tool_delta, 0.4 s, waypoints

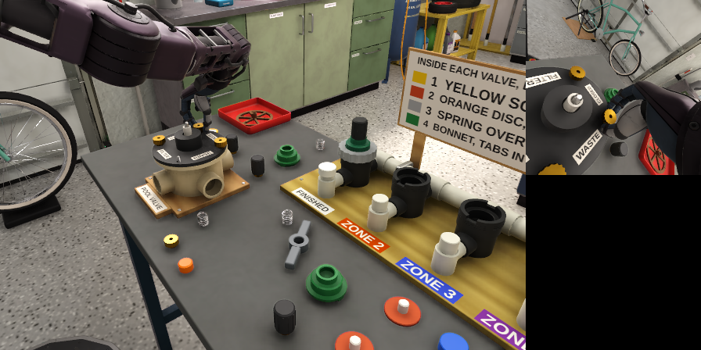R -156 357 787, 0 100 0, -80 0 59, 27, tips 12 20 105, 20 59 105, 5 60 105, -8 34 55, -18 33 50. Base. Camera 471, -2 53 85, 100 5 0

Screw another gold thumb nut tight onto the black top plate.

R500500500500500500495t501496500i500491500m500491500r500500500l501500499 B500500500
